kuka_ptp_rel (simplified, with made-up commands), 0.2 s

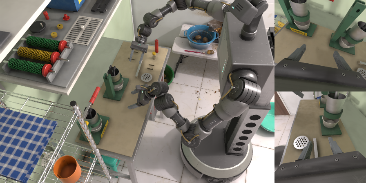R joints 76 45 -96 82 -26 24 45, 630 -192 105, 24 78 -57, 97 -14 21, 55. L joints 26 11 -25 116 -29 -89 55, 604 142 141, 77 -3 -64, -4 -100 0, 92. Torso joints 762. Base. Camera 379 970 1371, 13 -58 -80, -99 -12 -7

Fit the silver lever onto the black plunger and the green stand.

R: PTP_REL {A1 0.79, A2 -3.00, A3 -1.99, A4 -3.98, A5 -5.70, A6 2.80, A7 2.30}
L: PTP_REL {A1 0.05, A2 0.02, A3 -0.10, A4 0.00, A5 0.01, A6 -0.05, A7 0.07}
